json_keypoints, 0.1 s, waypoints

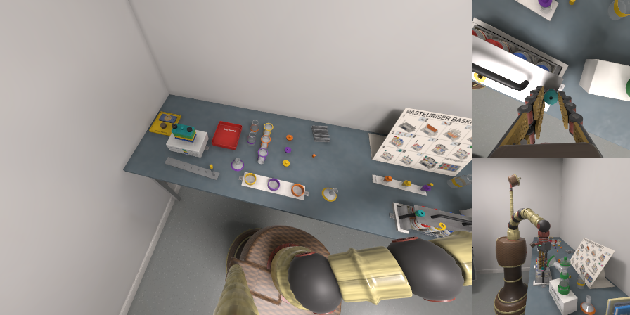R 429 -738 132, 0 -1 -100, 53 -85 1, 26. Base. Camera 39 201 894, 45 15 -88, 30 -95 -1
{"arm": {"points": [429.0, -737.7, 252.2, 416.9, -719.1, 132.1, 441.3, -757.7, 132.3]}, "base": [0.0, 0.0, 0.000]}

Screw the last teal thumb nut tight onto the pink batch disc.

{"arm": {"points": [428.2, -738.1, 252.4, 427.9, -718.5, 132.4, 430.1, -758.6, 132.5]}, "base": [-0.1, -0.5, 0.000]}
